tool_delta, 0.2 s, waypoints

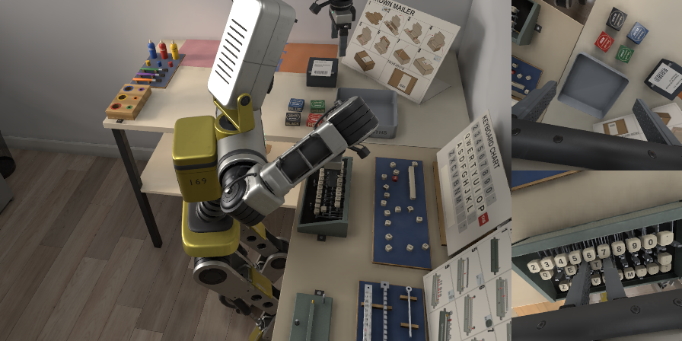R 164 982 977, 1 100 0, -20 0 -98, 20. L 215 734 1344, 0 100 0, -7 0 100, 110. Base. Camera 1051, -5 69 72, 100 7 0

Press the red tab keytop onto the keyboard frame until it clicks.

R500500499500500500509 L500500500 B500500500
